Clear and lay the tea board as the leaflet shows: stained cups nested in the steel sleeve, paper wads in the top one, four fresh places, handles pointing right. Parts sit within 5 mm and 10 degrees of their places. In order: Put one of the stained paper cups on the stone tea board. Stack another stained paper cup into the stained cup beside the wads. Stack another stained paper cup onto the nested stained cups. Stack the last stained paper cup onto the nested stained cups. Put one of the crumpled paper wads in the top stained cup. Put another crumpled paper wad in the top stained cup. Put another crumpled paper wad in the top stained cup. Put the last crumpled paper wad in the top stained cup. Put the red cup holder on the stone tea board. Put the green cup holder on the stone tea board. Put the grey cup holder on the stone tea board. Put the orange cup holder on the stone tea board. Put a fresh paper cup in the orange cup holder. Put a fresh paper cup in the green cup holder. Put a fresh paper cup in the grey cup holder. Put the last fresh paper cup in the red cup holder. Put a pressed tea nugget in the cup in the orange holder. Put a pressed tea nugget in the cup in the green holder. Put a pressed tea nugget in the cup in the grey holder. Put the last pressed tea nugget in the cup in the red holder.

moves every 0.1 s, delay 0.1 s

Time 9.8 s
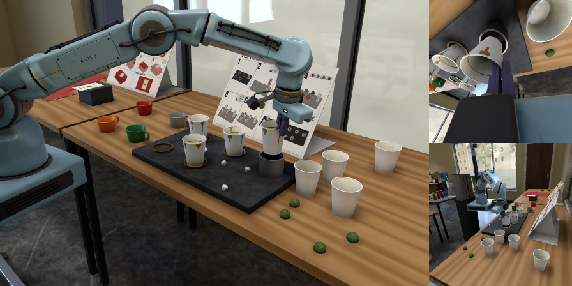C524 R543600475494599510553512416003e467531466

R501532499
R500526499500500500500
R500518500
R500511500
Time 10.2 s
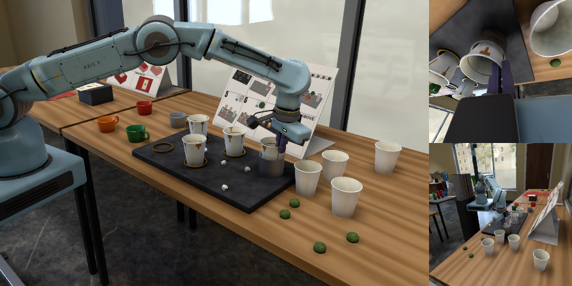C524 R544611475494599511553513416003e469537465

R500504500
R500501500
hold
hold
R500500500500500500510
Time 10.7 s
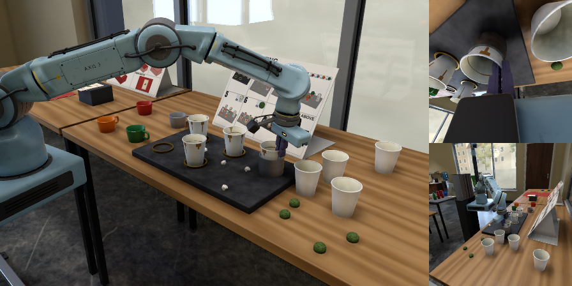C524 R544613475494599511553513416003e469537465

R500500500500500500507
hold
hold
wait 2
R500487500
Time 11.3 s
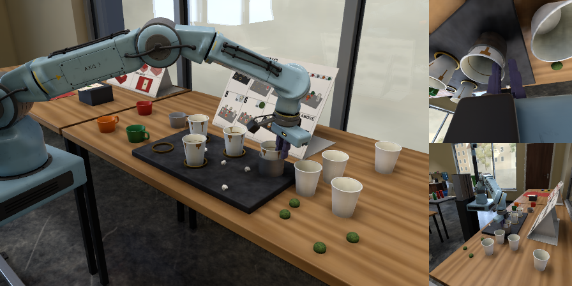C524 R544613475494599511553513416013e469537465

R498475503
R486475515
R474484529500500500511
R468489537
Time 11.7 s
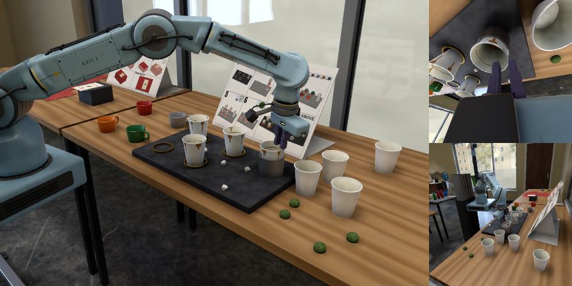C524 R540604479494599511553513416013e464525468

R467492537
R468496537
R468500536
R475505528
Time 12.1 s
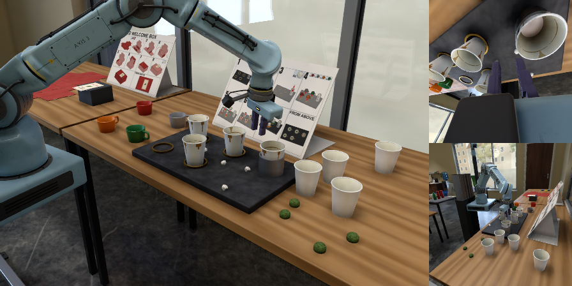C524 R525601496494599511553513416024e456513476

R483507519
R492505510
hold
R500500500
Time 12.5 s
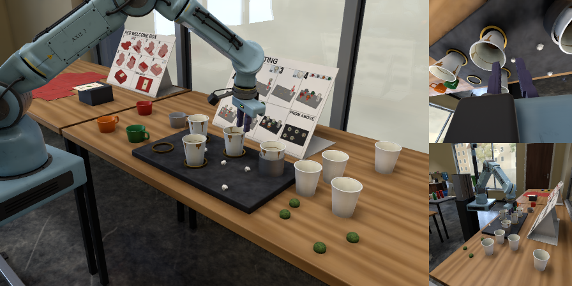C524 R519604503494599511553513416024e454511479

hold
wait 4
R500512500
R499523501
R500522500
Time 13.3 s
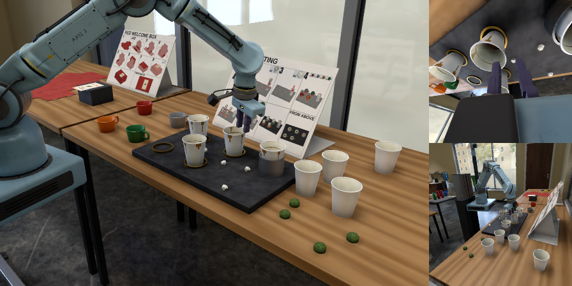C524 R519607503494599511553513416024e456513480

R500513499500500500476
R501506499
R501503500
hold
